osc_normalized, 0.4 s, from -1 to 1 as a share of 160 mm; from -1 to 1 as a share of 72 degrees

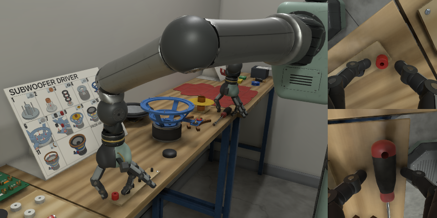R 401 -397 871, 8 -1 -100, -100 1 -8, 52, tips 0 -34 145, 23 98 133, 0 36 146, -23 99 132. L 443 465 881, -1 0 -100, 65 76 0, 36, tips 0 28 145, 23 -103 129, 0 -25 146, -23 -103 129. Base. Camera -15 1076 1380, 43 -84 -32, -88 -47 3

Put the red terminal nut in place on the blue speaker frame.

[0.000, 0.000, 0.000, 0.000, -0.003, 0.000, 0.19, 0.000, 0.000, 0.000, 0.000, 0.000, 0.000, 0.000, 0.008, 0.005, 0.000, 0.000, 0.000, -0.001, -0.002, -0.017, 0.001, -0.004, -0.005, 0.42, 0.000, 0.000, 0.000, 0.000, 0.000, 0.000, 0.000, 0.000, 0.000, 0.000, 0.000, 0.000, 0.000, 0.000, 0.000]
